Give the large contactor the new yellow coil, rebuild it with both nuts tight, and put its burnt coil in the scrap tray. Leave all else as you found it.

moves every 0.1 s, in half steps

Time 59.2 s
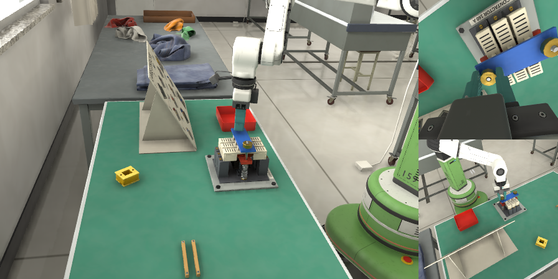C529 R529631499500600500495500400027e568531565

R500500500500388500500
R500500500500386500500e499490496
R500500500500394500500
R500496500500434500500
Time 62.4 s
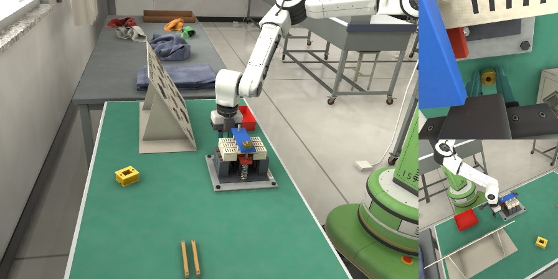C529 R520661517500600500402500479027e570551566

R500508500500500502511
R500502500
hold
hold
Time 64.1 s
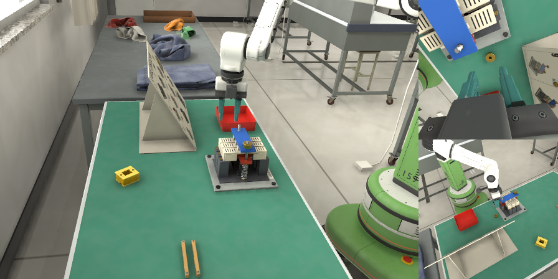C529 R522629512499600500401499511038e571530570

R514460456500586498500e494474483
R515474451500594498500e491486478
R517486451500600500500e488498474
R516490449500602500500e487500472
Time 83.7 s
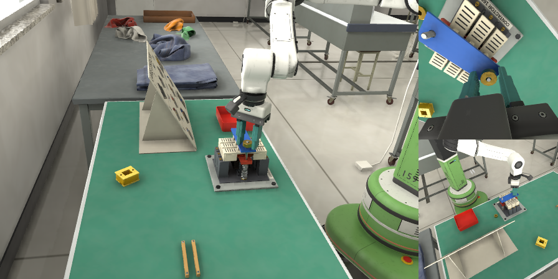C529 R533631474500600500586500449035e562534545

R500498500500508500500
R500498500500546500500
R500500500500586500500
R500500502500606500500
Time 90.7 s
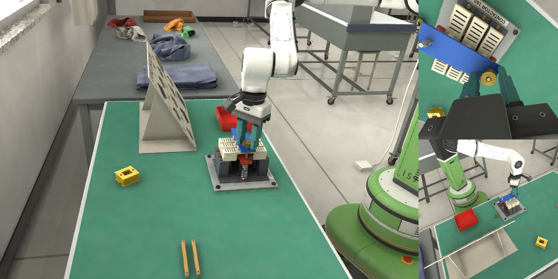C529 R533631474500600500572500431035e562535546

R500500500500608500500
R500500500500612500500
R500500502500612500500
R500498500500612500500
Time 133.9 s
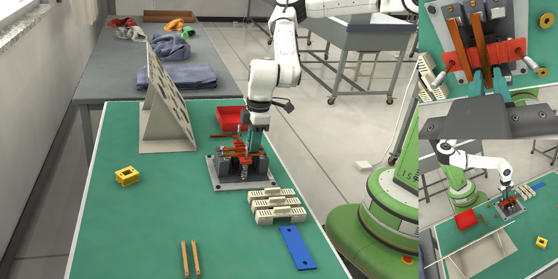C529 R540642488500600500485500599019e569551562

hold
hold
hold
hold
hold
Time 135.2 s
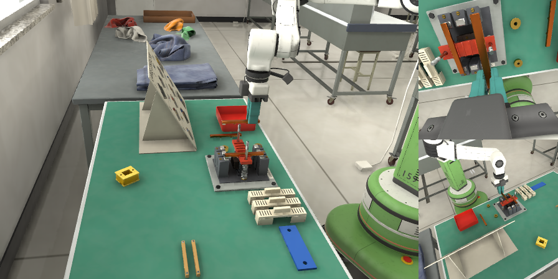C529 R538625501500600500485500599011e572538572

R484518594
R485532598e538506555
R485540600e536506549
R482542597
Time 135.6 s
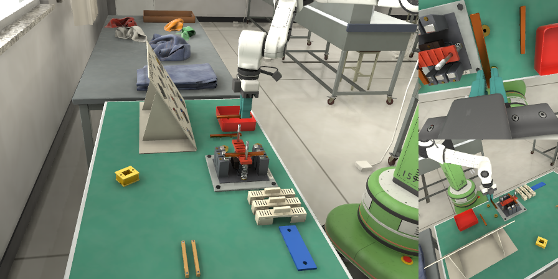C529 R534632521500600500485500599011e581539584

R486556586
R489570573
R493584547e516548506
R495592524e503554489
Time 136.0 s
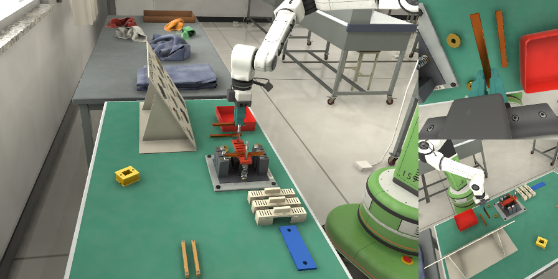C529 R532648534501600500485500599011e586547589

R498584507e500550484
R500566500e501540485
R500542500
R500524500500500502514
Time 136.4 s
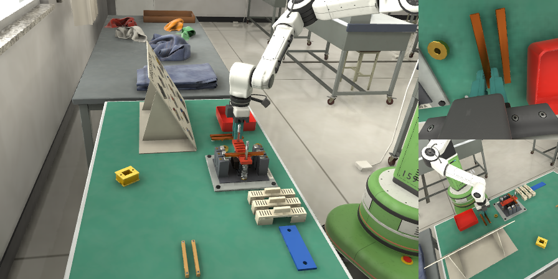C529 R532660535500600500485500599011e586556586

R500510500500500502508
R502502500500500500500
hold
hold
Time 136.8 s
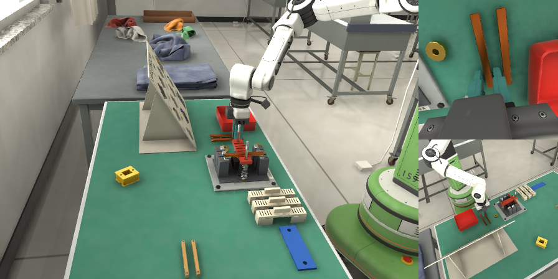C529 R532661535500600500485500599019e586557585

hold
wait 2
R500476498
R501452494
R503438479
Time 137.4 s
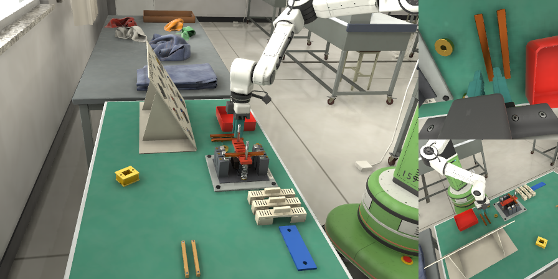C529 R532655534500600500485500599019e586555586

R507438461e487462499
R511446436e477470483
R515456416e470482468
R516464406e468492460
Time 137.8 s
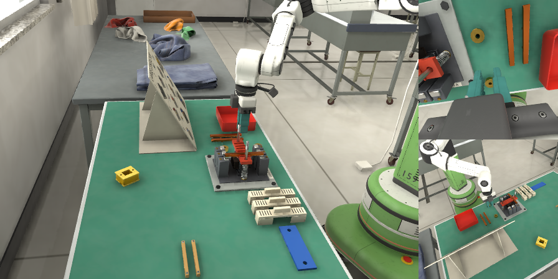C529 R535644519500600500485500599019e582549583

R516466404e464494451
R515466402e465496449
R517466401e463496441
R517468401e465492440
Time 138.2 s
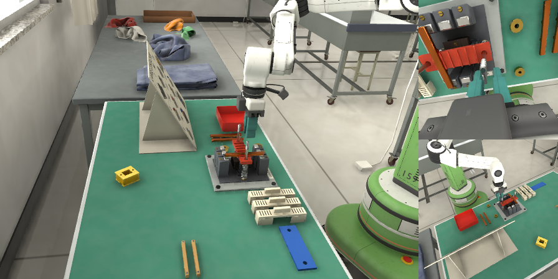C529 R538637498500600500485500599019e574548573

R516470406
R513478419
R511492436
R506518457
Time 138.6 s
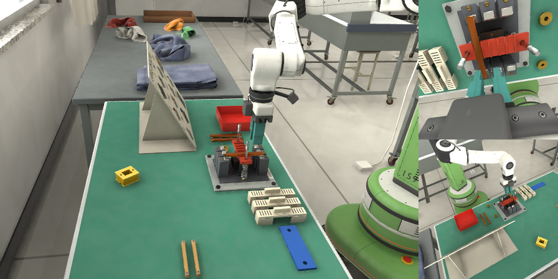C529 R541634482500600500485500599019e568548561

R503540477
R502544491e501524485
R501536498e502518493
R500520500e501510498
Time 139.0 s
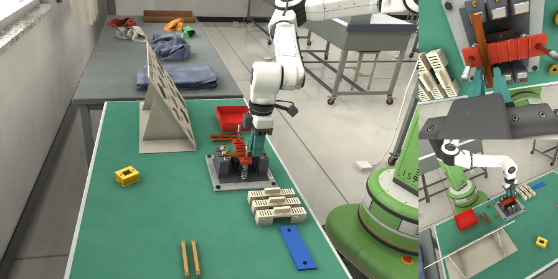C529 R541642480500600500485500599019e568553556

hold
hold
R500498502500500500481
hold
hold
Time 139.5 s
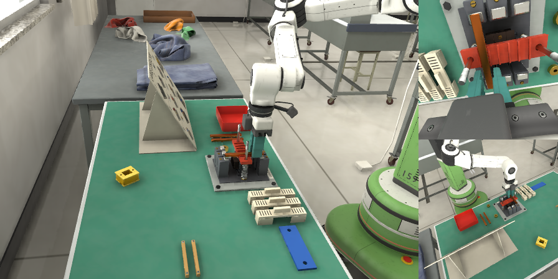C529 R541642481500600500485500599016e568553556

hold
hold
hold
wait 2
R500478500
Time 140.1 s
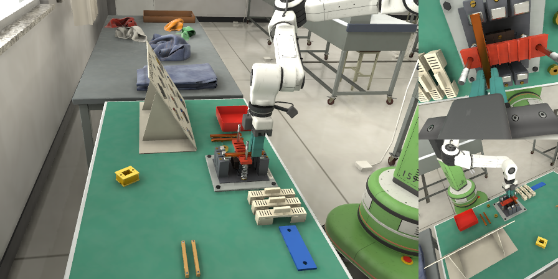C529 R541642481500600500485500599011e568553556

R500454502
R500438508
R498436519e502458526
R494438536e507454537
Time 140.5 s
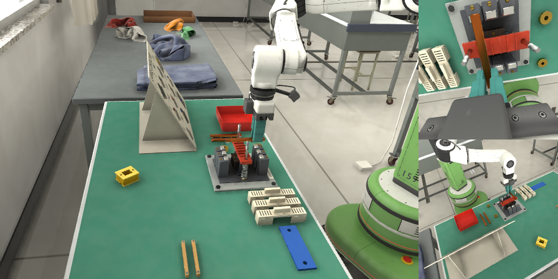C529 R540629484500600500485500599011e568547560

R489446556e517458554
R488468577e526470564
R486488594e533482568
R484504603500500500500e540492571
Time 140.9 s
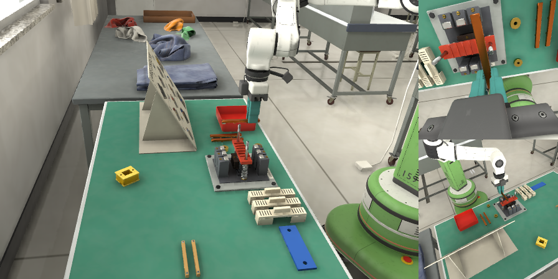C529 R538624501500600500485500599011e573540573

R482514605e543496568
R484530605e541502558
R484544596
R487564575
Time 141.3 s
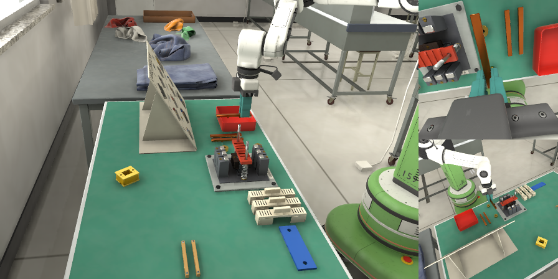C529 R534631522500600500485500599011e582541585

R492584551
R496600528e506558492
R498602511e502560483
R500588500e499554480
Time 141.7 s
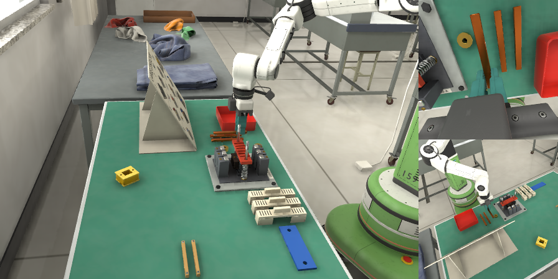C529 R533652527501600500485500599011e584553585

R500568498e500544482
R500544500
R500526500500500500514
R500510500500500500508
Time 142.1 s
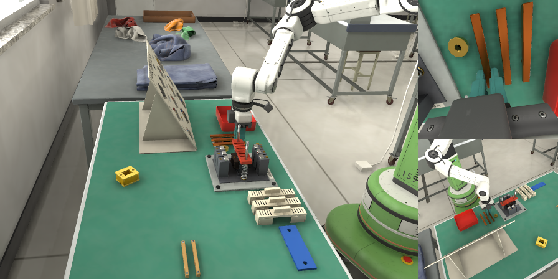C529 R533661527501600500485500599011e584560582

hold
hold
hold
R500500500
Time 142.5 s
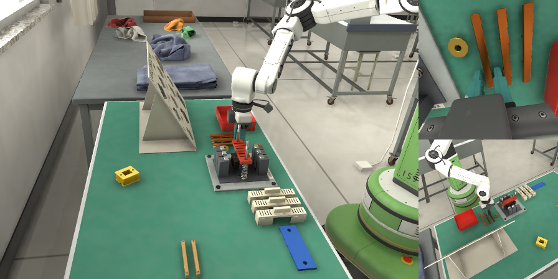C529 R533661527500600500485500599019e584560582

hold
hold
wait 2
R502476500
R502452500
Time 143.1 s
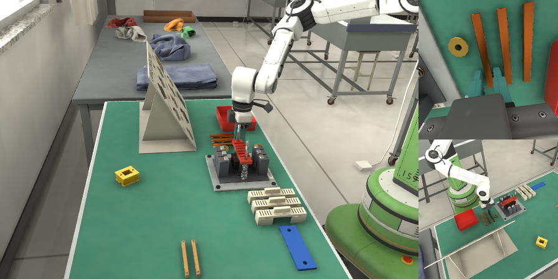C529 R533660527500600500485500599019e584559583

R500436500500498500500
R499432496500496500500e495450514
R500428492500490500500
R498424484500482500525
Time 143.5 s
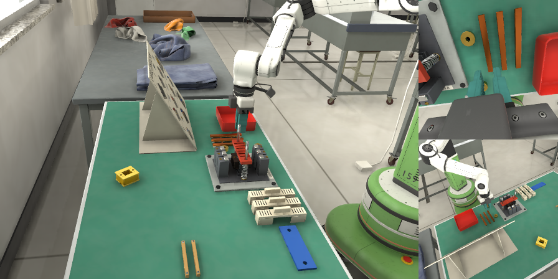C529 R533645526500600500481500598019e584549586

R499424471500468500500
R498426457500454500500
R499442443500438500500e470450470
R499458435501426498500
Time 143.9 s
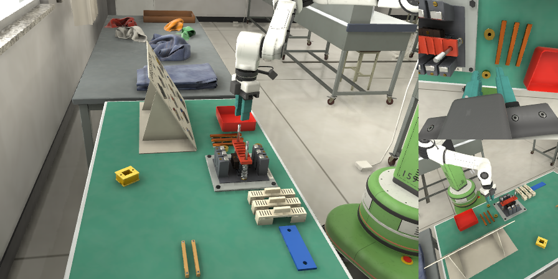C529 R533630518499600500450500587032e579539583

R497470429501420498500
R495478427500418500500
R497482427500418500500e469484448
R497486427500418500500e470484445
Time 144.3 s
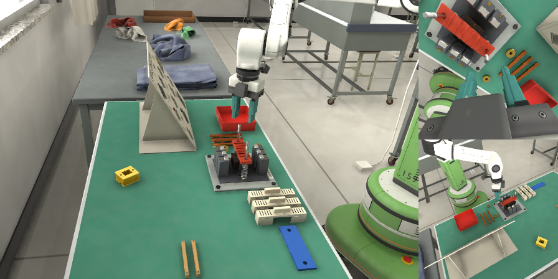C529 R532625502500600500410500544044e572535572

R498498431500424500500e472496443
R497516437500432500500e477510448
R499542451500446500500e483524457
R498560467500462500500
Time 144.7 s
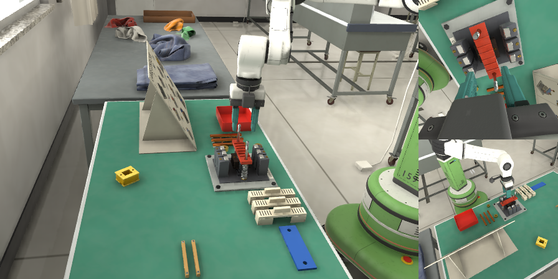C529 R532629489500600500400500495044e567536560

R500566484500478500500
R500564492
R500554498
R500540498498500500460
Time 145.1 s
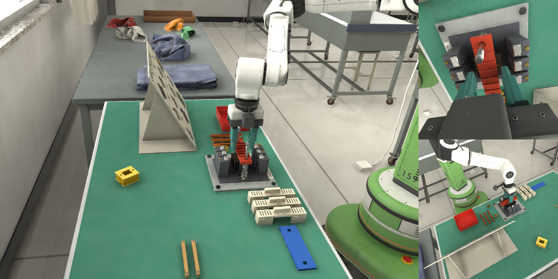C529 R531642487501600500401501485044e566546556

R500522500498500500460
R500506502500500502460
hold
hold
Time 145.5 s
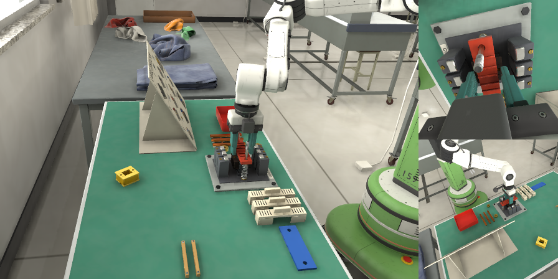C529 R531645487500600500401500485038e566548555

R500500500500500500462
hold
hold
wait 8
R500480500e499480504
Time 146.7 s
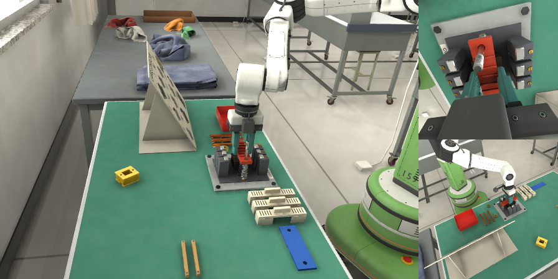C529 R531645487500600500401500485032e566548555

R500456500e498464509
R500440500e499460513
R500440500e498460509
R500438500
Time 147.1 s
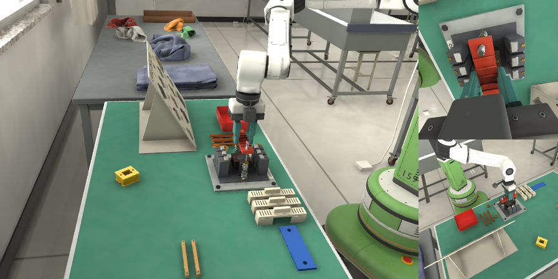C529 R531635487499600500401499485032e566540557

R502438500
R501436496
R499436486
R497442470
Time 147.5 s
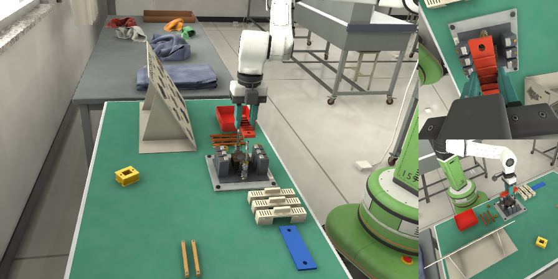C529 R531621485500600500401500485032e566532559

R494456450e487478462
R491488430e481498439
R490520414e480518416
R490544406e481540406
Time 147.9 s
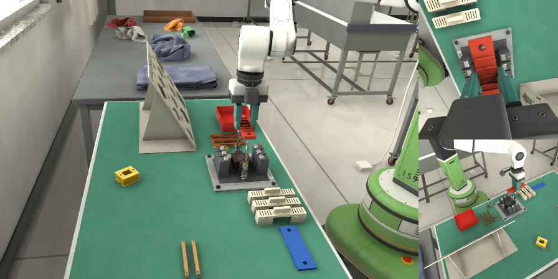C529 R530619472500600500401500485032e562532546

R490550406e487546402
R490556408e496548404
R488560408e503548401
R489566412e511552401
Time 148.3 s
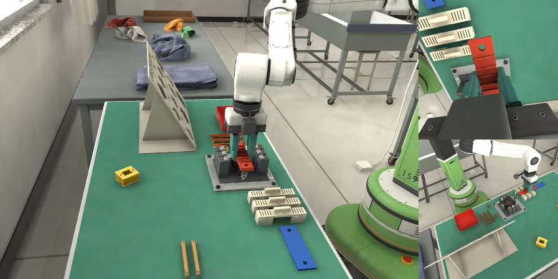C529 R527631452500600500401500485032e561542525

R491572420e518556403
R493584444e524560422
R496594468e526564438
R497586488e525556459
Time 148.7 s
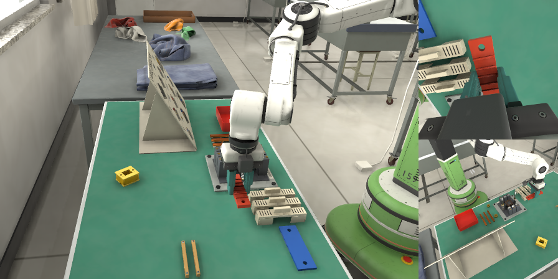C529 R526648439500600501401500485032e566555507

R499570496e520546473
R499546502e513530485
R499526502500500500515e510516491
R498510500498500500512e503506495
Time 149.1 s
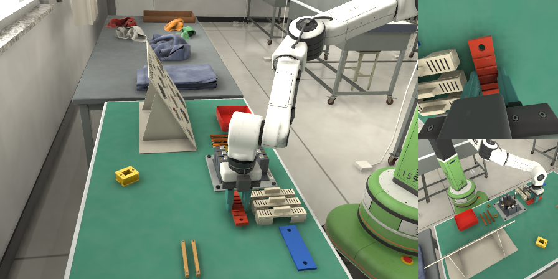C529 R526660439500600500401500485032e569562502

R500502500
R500498502500500500500
hold
hold
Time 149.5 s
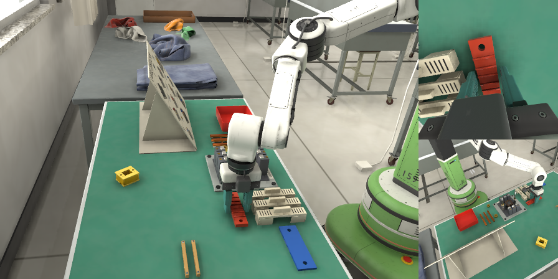C529 R526660439500600500401500485044e569562502

hold
hold
R500476502
R500450502
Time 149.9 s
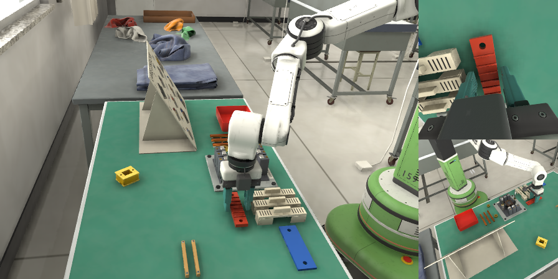C529 R526657439500600500401500485044e569561503

R499434504
R502432510
R503426520e477448542
R504424532500500500517e477444551
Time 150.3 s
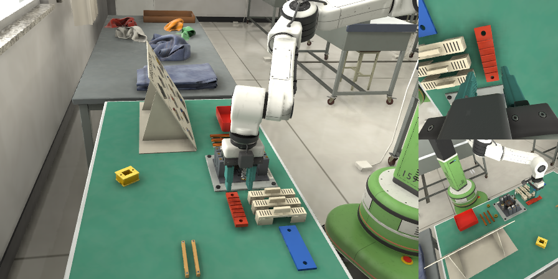C529 R526642442500600500401499485044e564552511

R505428546e480448562
R509434562e486452577
R511446580e490456589
R510456592
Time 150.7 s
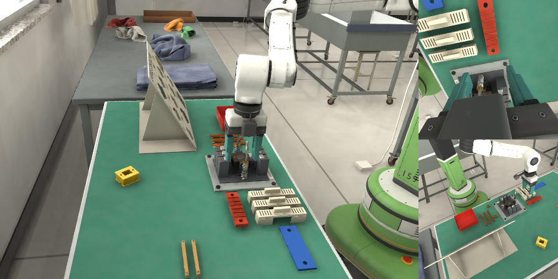C529 R528629456499600500401499485061e561541528

R510468601
R511474604
R512492602e516478591
R512514594501500498500
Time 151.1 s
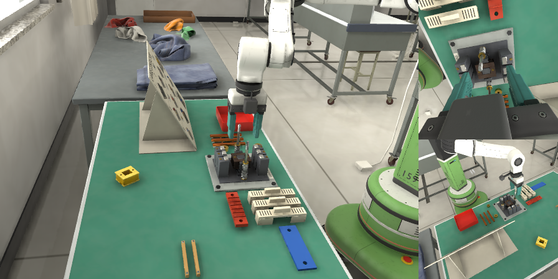C529 R530625477499600499401499485061e563535549

R509538572
R506556552
R504564532
R502566516
